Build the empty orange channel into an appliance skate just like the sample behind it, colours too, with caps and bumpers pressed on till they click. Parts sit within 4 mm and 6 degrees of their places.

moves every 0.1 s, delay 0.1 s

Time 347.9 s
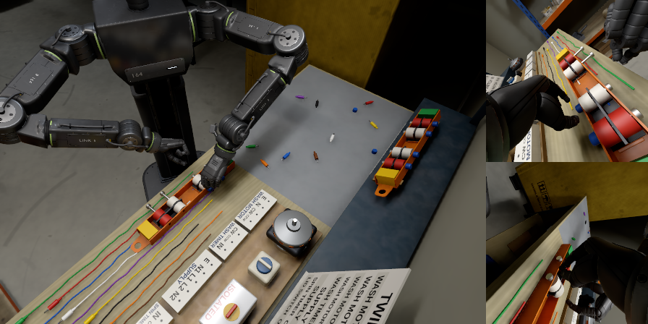C553 R451698405545582464563500577000t510536602i517543605m505537557r492535551l482534546e350635389 L478703389501600502559498581018t513482604i513439605m505464562r492466555l482468550e535624459

Rt501492501i499502501m500500505r500499504l501499504 L567490519500483486500e521496540
R501494501t501494500i499501500m500500503r500499503l501499502 L570494520500482486500e520504541
Rt502495500m500500501r500500501 L571496520500482485500
Rt502506498i501492496m500500498r500500498l500501499 L571498520500482485500
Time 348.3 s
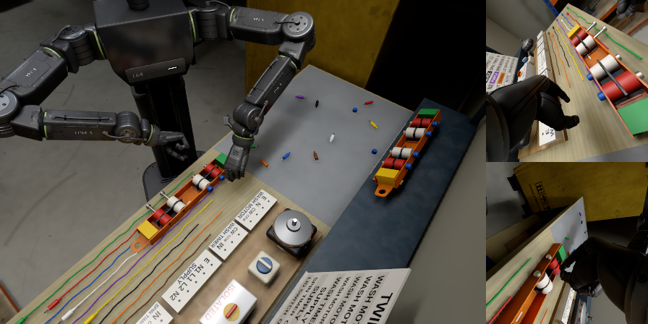C553 R452693405545582464563500577000t511531602i516543606m505537560r492534554l482533548e350632389 L499700395514599503543491590018t513482604i513439605m505464562r492466555l482468550e542624472

Rt502514495i502485492m500500497l500500498 L571499520500482485500
Rt502514495i502485493r500500498l500500498 L571501520500482485500e511510535
Rt501505499i501495498m500500497r500500498l500500498 L571502520500482484500
Rt502497501i501503501r500500498l500501498 L572503520500482484500
